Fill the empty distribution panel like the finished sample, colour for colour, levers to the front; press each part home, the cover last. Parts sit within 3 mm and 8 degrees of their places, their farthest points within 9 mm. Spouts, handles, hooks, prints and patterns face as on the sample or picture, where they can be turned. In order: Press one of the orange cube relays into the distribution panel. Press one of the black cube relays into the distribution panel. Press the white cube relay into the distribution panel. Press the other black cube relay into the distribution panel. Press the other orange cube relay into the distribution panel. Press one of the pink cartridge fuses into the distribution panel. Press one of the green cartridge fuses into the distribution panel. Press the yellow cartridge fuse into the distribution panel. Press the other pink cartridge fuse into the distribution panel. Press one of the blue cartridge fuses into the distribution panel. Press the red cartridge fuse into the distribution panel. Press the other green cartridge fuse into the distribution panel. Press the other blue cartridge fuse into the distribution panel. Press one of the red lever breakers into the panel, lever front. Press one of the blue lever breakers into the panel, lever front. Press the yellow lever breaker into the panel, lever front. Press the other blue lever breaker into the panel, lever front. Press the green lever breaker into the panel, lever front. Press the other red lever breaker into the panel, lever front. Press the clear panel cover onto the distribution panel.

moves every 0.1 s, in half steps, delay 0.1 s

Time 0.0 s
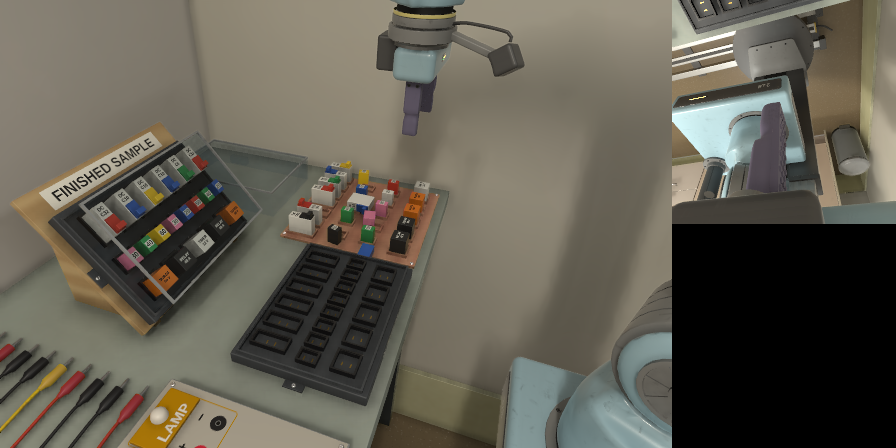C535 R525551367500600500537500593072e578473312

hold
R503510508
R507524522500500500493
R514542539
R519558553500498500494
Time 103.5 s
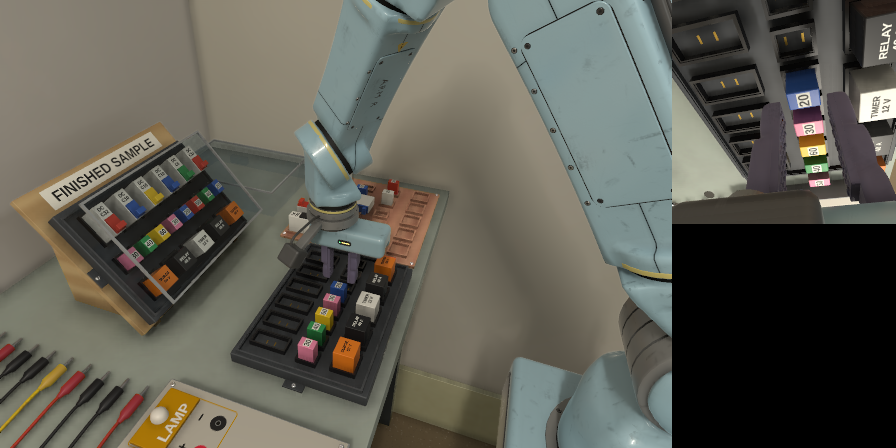C535 R504607372501600499594499465025e530491331

R529492589
R532500597500500500503
R531502600
R531504600
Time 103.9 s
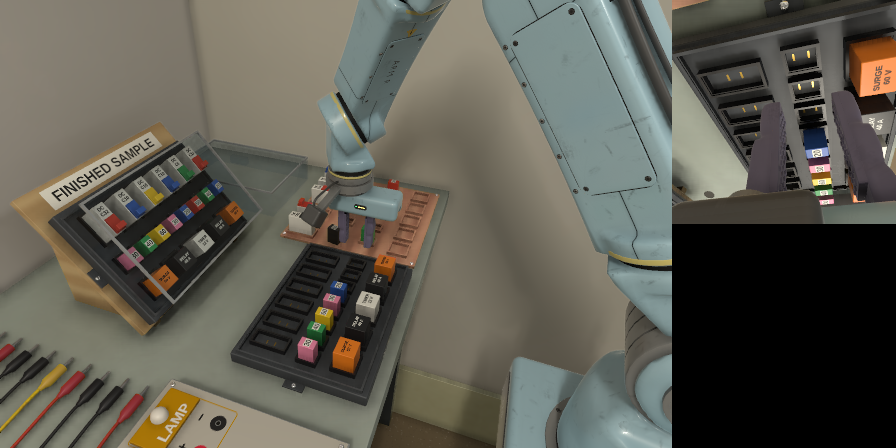C535 R510606393501600499594499465028e532494343

R532504601
R535504602
R533504598
R534504603
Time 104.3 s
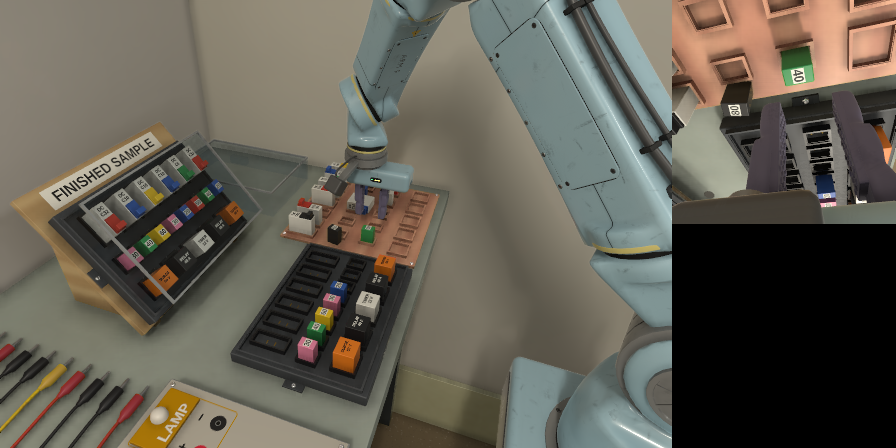C535 R517607414500600499594499465028e533501357

R534502603
R531502600503500501503
R531504595
R529506589
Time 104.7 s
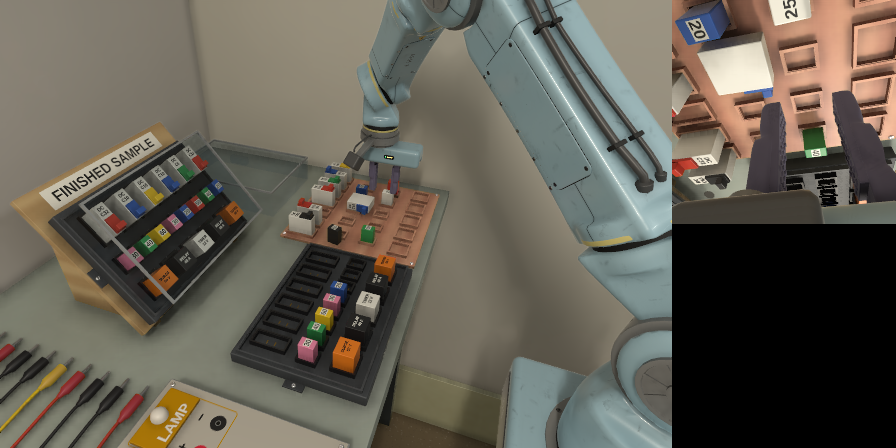C535 R524608436500600499594499466031e537510371

R524506575500502500500
R519508557
R511512538
R506510520
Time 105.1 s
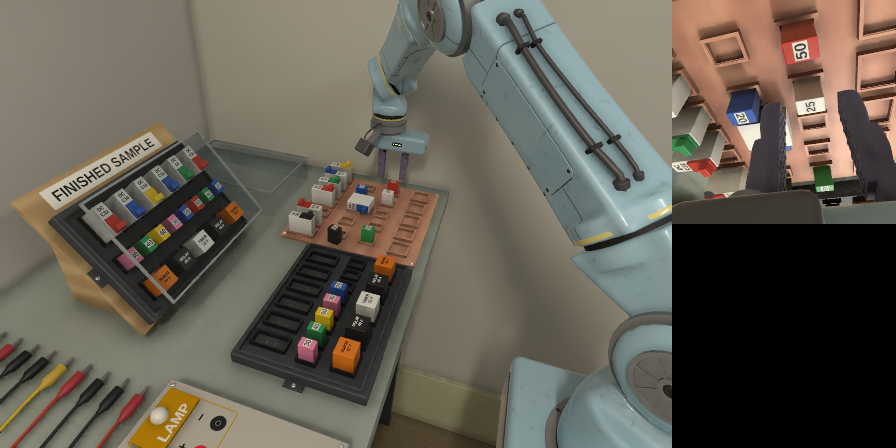C535 R529610449500600499594499465031e539518380

R502504506
hold
R500500500
hold
R503510505
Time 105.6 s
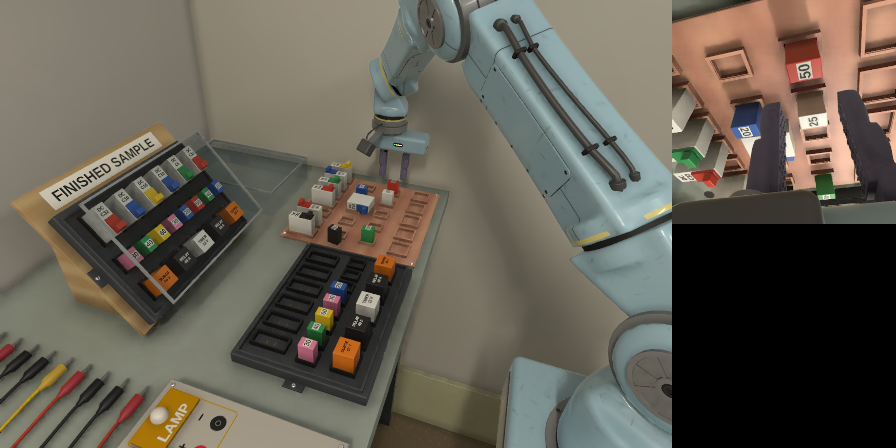C535 R529611450500600499594499465031e540518380

R507530514
R510542518502500499496
R510538510
R507524503
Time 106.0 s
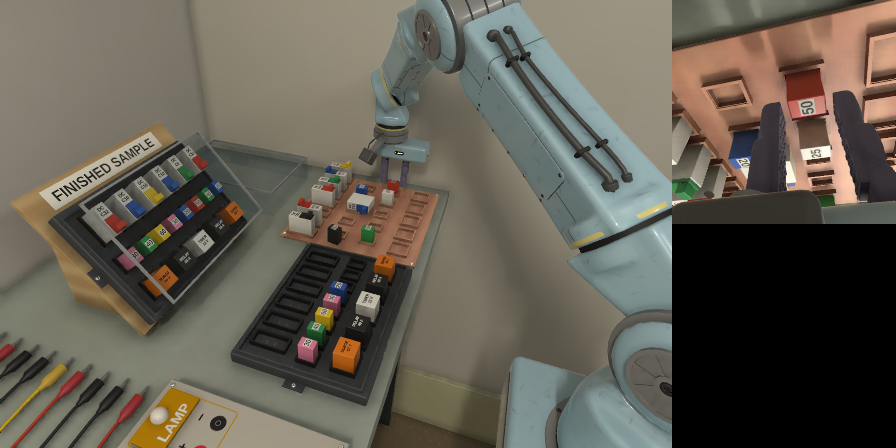C535 R531618453501600500594499465027e540523384

R506512501
hold
hold
R500500500500500500485
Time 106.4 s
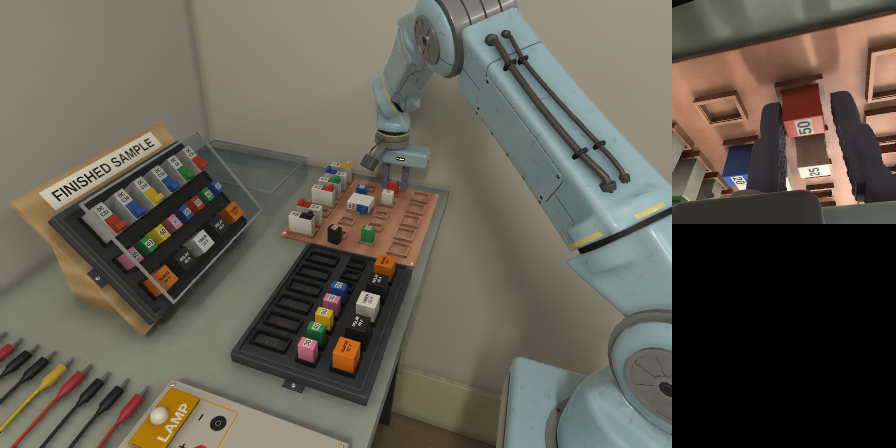C535 R531619453501600500594499465027e540524384

hold
hold
hold
hold
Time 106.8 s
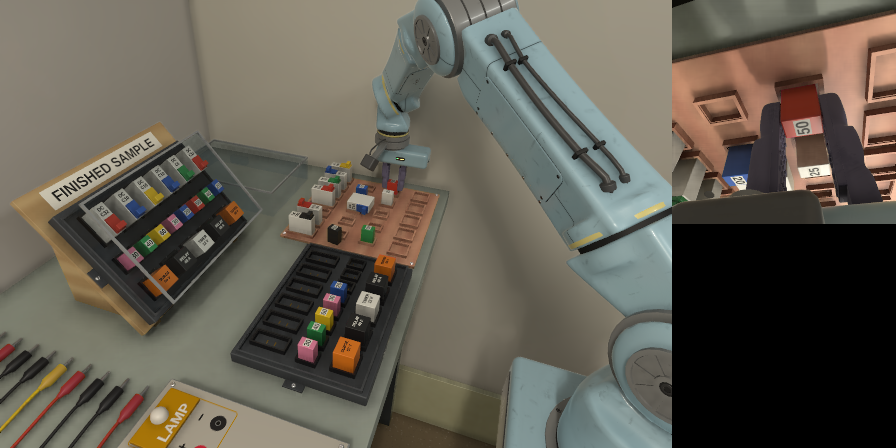C535 R531619453501600500594499465020e540524384

hold
R500492500
R500478500500500500490
R498460494
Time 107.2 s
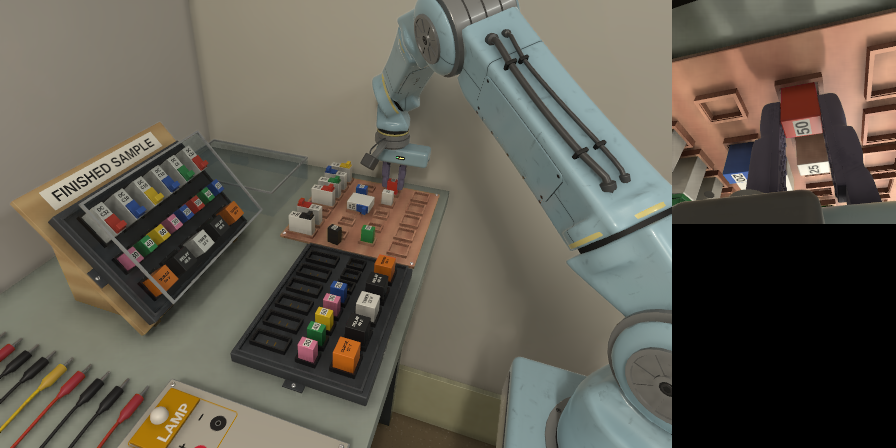C535 R531617453501600500594499465020e540523384

R493442483
R486442459
R477462431
R471480411
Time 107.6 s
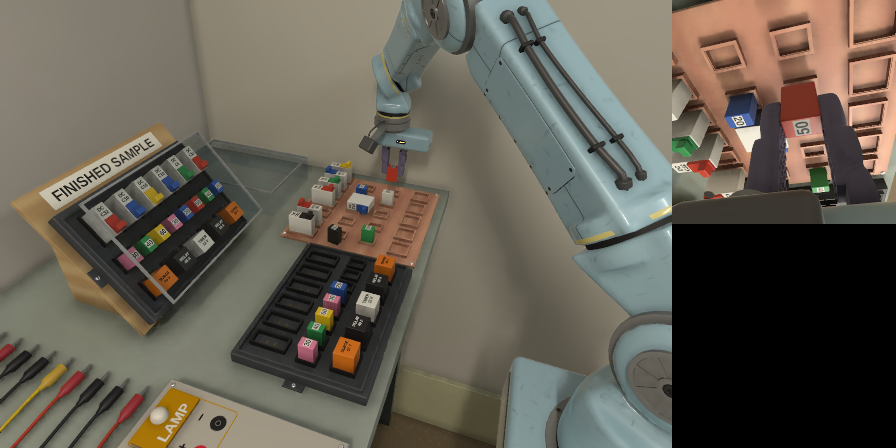C535 R528607444501600500594500465020e539512375

R467494402
R465502398
R465504395
R465504395
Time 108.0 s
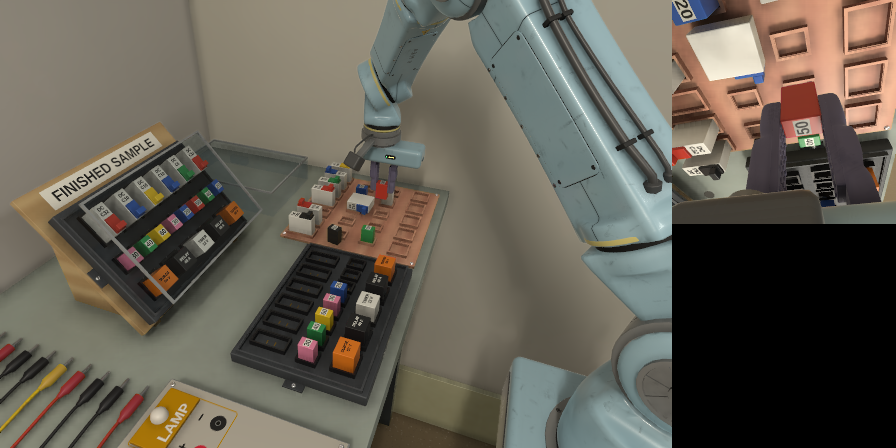C535 R521606422501600501594500465020e535502361

R466504397
R465504398
R465504395
R465504395
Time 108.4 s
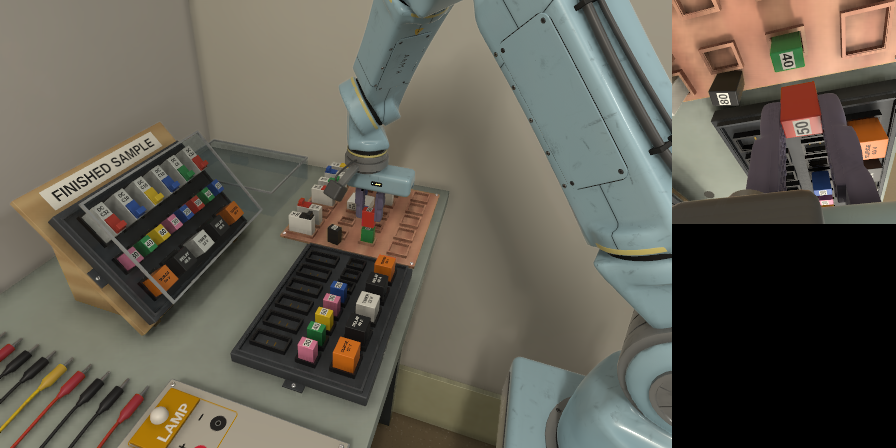C535 R514607400501600501594499465020e532495347

R465506398
R469508408
R474512419
R481516443
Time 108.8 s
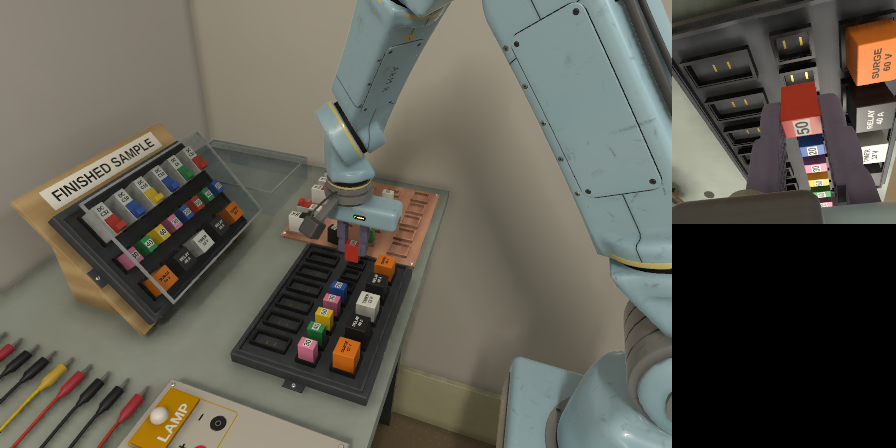C535 R507608380501600501594499465020e530492335

R488518465
R496516483
R499508496
hold
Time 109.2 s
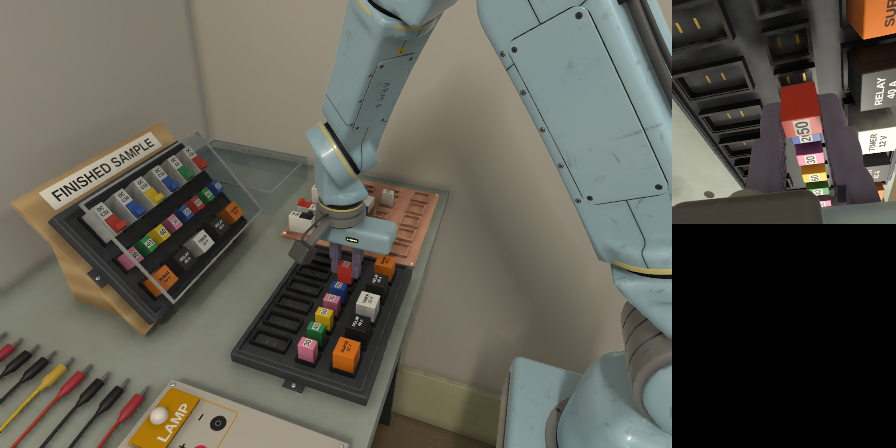C535 R506611375501600501594499465020e528493334

hold
R498504501498498501500
R497508502
R499512503498500501500
R500514500
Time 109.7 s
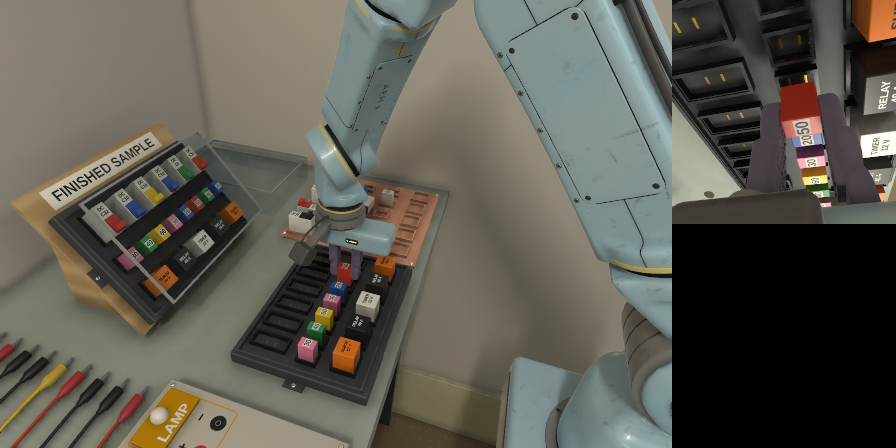C535 R505613375500600500594499466020e528494336

R500514500
R498516501
R498524501
R498532501
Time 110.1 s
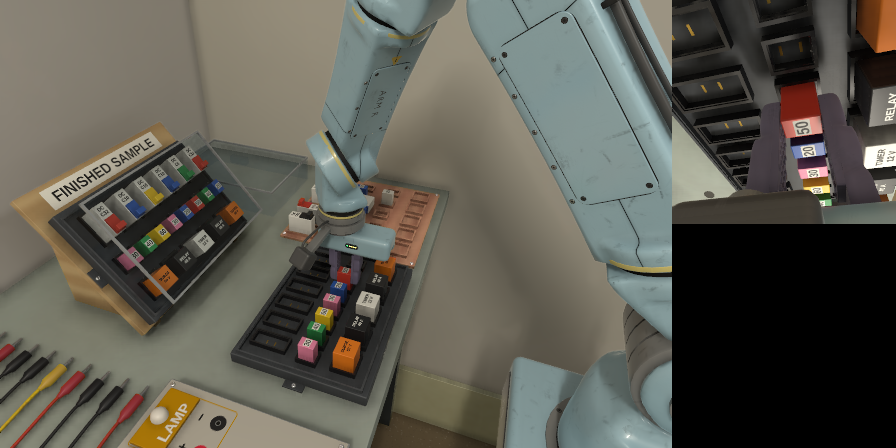C535 R505615375500600499594499465020e526495337

R498532501
R498532501
R498528501
R498522501
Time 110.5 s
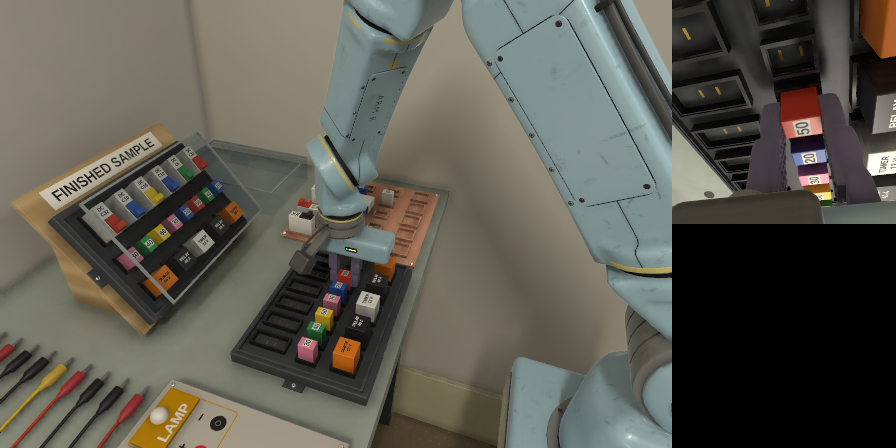C535 R505616375501600500594499465020e526495337

R498510501
R498498501
R498496501
hold
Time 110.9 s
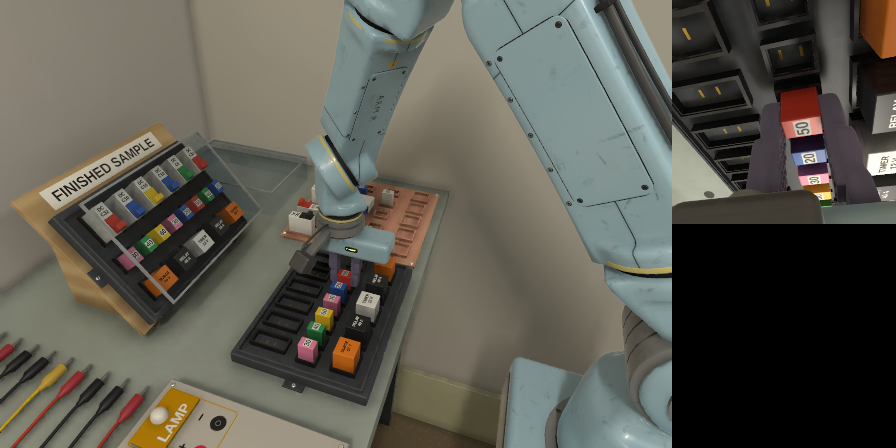C535 R505616375500600499594499465020e526495337

hold
R498496501500500500510
R498496501500500500505
R498496501
hold
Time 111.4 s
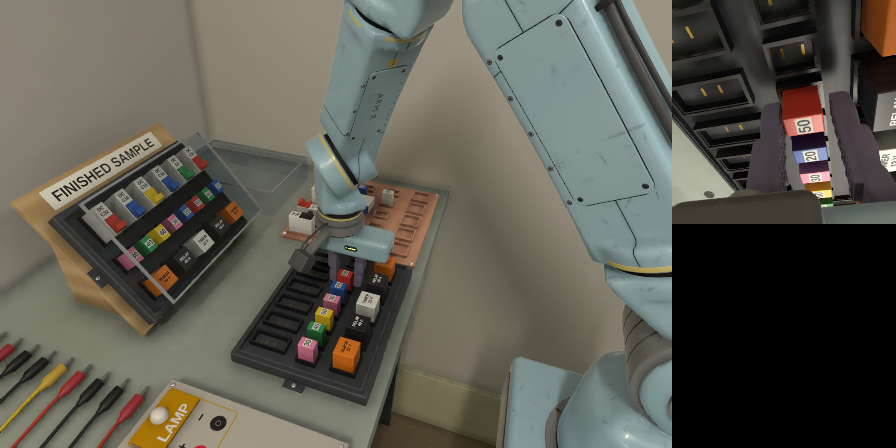C535 R505615375500600499594499465025e526495337

R500496500
R498490501
R498480501
R498468501
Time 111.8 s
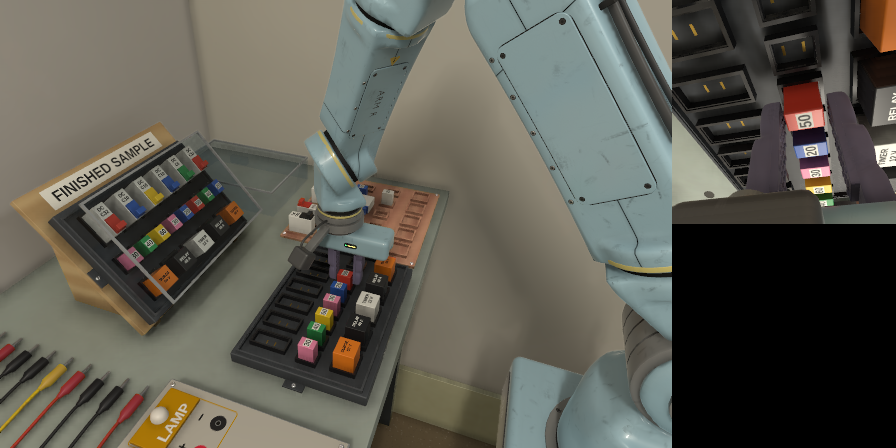C535 R505613375500600499594499465025e527494336

R503464512
R510470537
R517484564500500500503
R519496579
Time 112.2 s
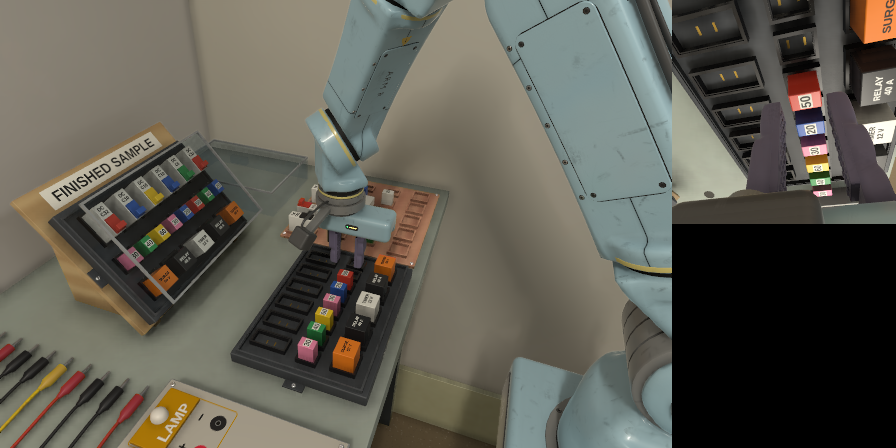C535 R506607381500600499594499465025e531492337

R523504584500500500505
R523508581
R522508575502500499500
R517510561
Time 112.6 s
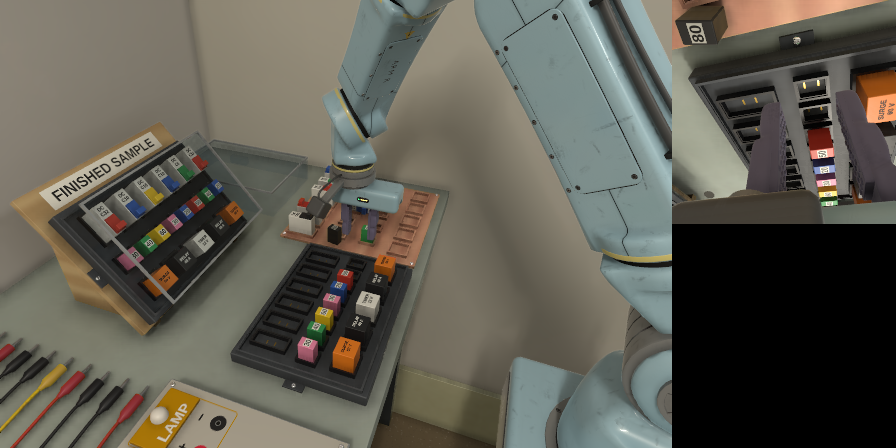C535 R511608398500600499594499465030e531497348

R511510545
R506512527
R505510514
hold
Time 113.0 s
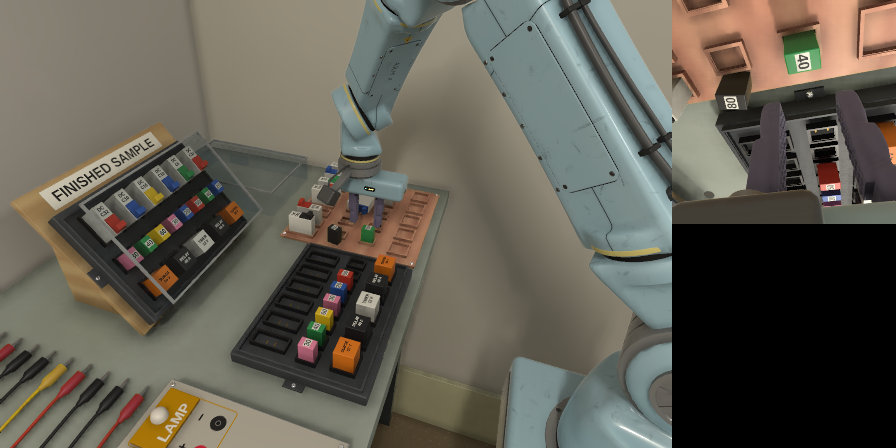C535 R513610407501600499594499465030e531500353

hold
hold
R506520508500502500500
R511538517500504500497
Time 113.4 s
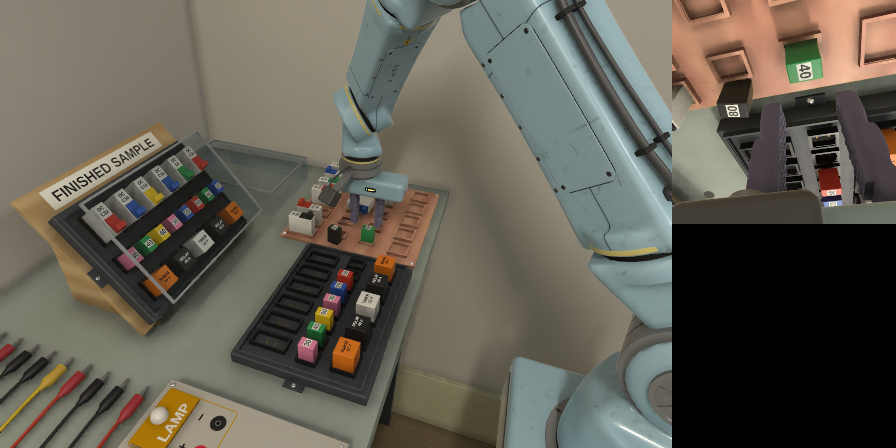C535 R514611407501600500594499465030e530501354

R510542515500502500500
R509532506
R506518501
hold
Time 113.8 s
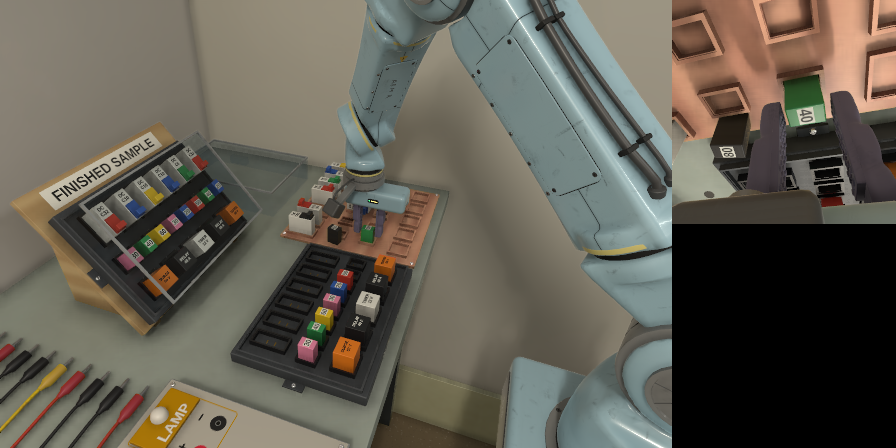C535 R516619409501600500593499464027e529505359

R500500500
R500500500500500500485
hold
hold
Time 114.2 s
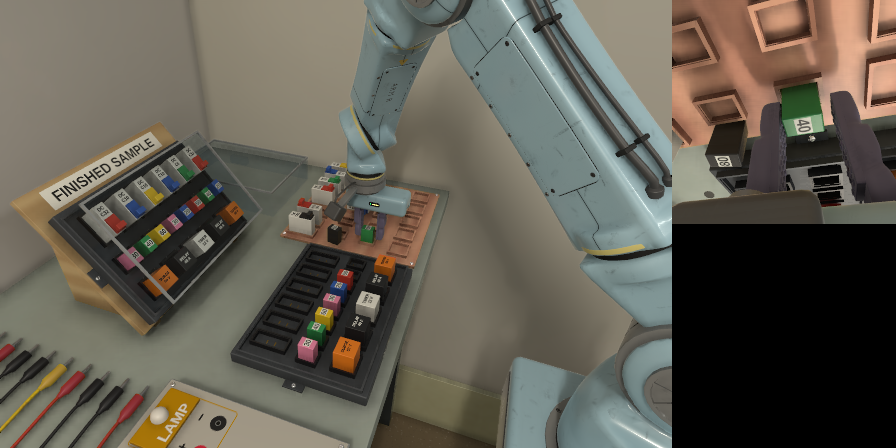C535 R516619409501600500593499464022e529505359

hold
hold
hold
hold
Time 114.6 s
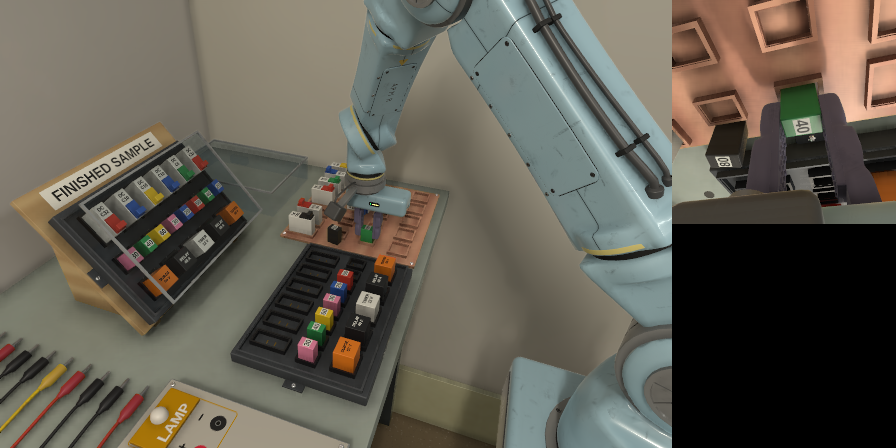C535 R516619409501600500593499464020e529505359

R500500500500500500490
hold
hold
hold
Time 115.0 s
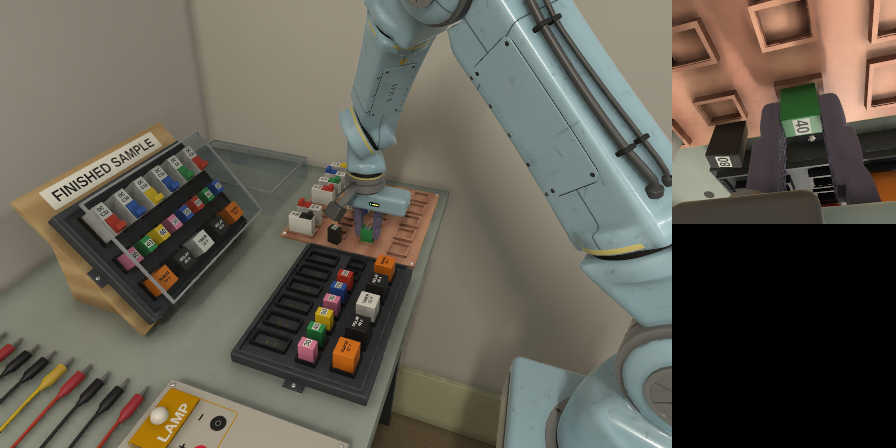C535 R516619409501600500593499464020e529505359

hold
R500486500
R501472497500496500500
R499466491500478500500
R500472486500458500500
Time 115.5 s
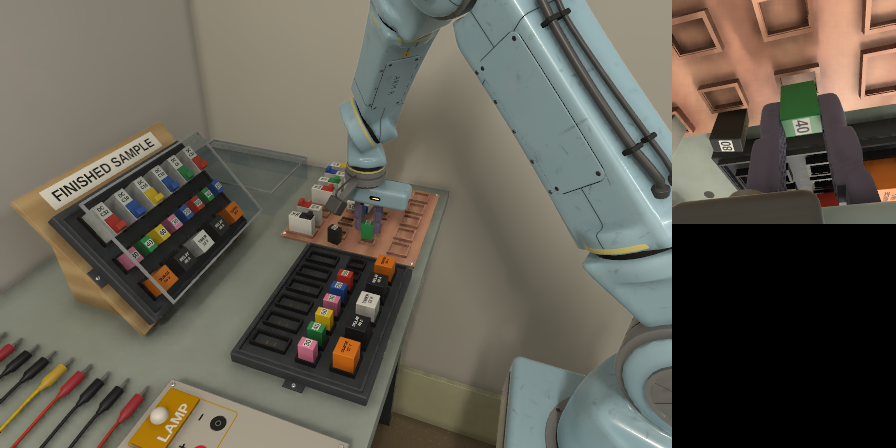C535 R516614409501600500596499471020e531502357

R499480481500442500500
R498490479500432500500
R497496478500428500500
R499498477500428500500
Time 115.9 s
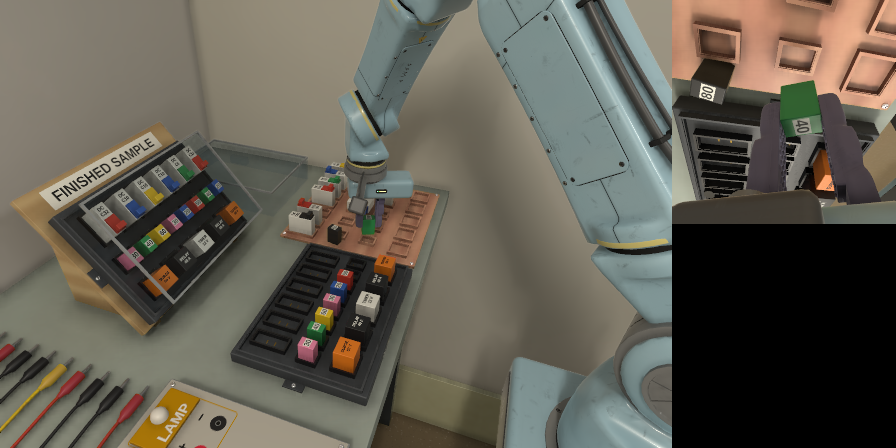C535 R515611404501600500598499519020e537498356

R499496477500430500500
R498496475500428500500
R497496478500428500500
R499496477500428500500
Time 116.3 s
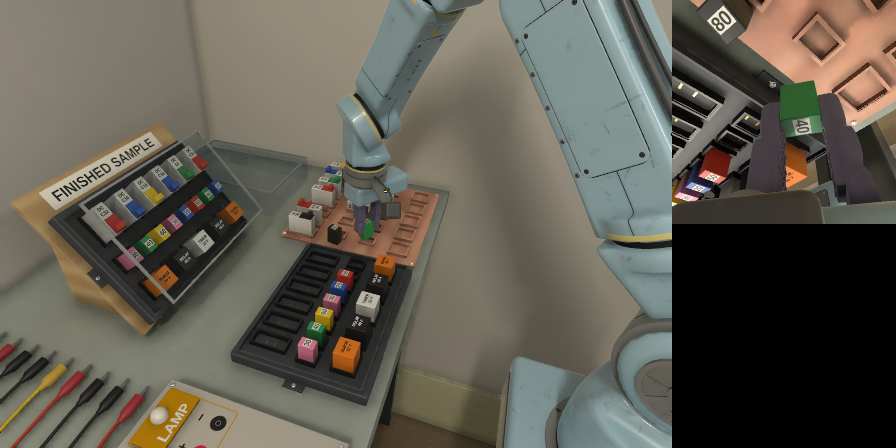C535 R515610399501600500574500567020e542495356

R499496477500428500500
R499496477500430500500
R497496478500430500500
R497496478500428500500
